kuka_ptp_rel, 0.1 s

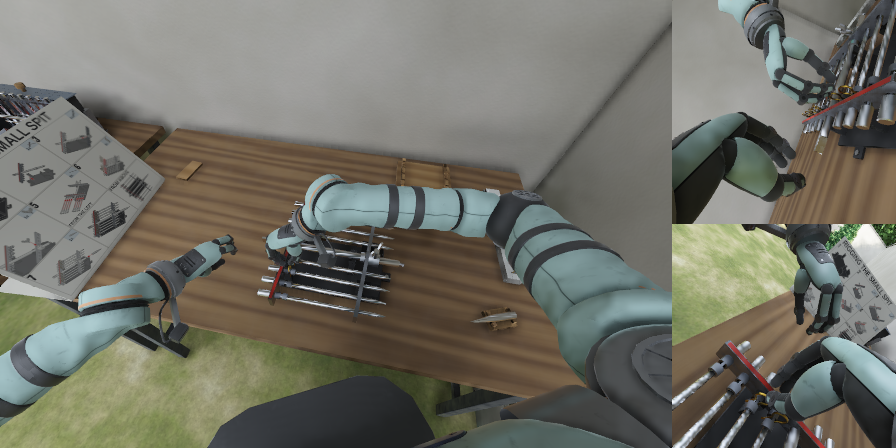R joints 59 40 -62 110 80 -68 27, 417 -5 122, -1 -1 -100, 37 93 -1, 6, tips 13 31 103, 17 48 104, 4 51 105. L joints 24 54 -42 124 31 -35 23, 450 114 137, 53 -21 -82, -44 76 -47, 17, tips 13 -24 104, 18 -54 105, 3 -54 105. Torso joints 291. Base. Camera 109 -20 614, 60 -17 -78, -25 -97 2

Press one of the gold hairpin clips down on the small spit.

R: PTP_REL {A1 -0.13, A2 -0.10, A3 -0.07, A4 -0.25, A5 -0.14, A6 0.19, A7 -0.26}
R: GRIP(12.4)
L: PTP_REL {A1 4.55, A2 2.81, A3 -4.49, A4 -0.37, A5 4.73, A6 2.76, A7 -3.29}
L: GRIP(17.3)
